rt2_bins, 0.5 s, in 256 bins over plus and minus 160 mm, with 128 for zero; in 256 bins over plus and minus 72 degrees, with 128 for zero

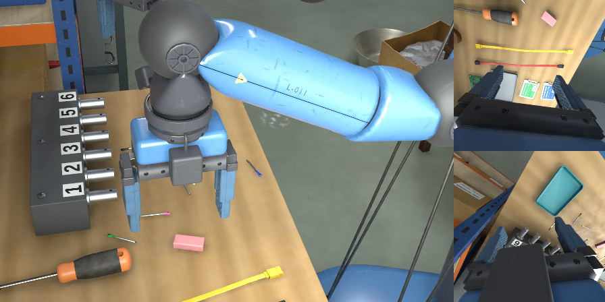R 524 -360 151, 2 0 -100, -61 80 -1, 94. L 593 117 188, 1 -1 -100, -99 11 -1, 94. Camera 759 638 710, -31 -72 -62, -93 37 4

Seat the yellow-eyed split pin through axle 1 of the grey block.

0 126 150 120 134 127 142 109 131 133 129 116 122 130 109
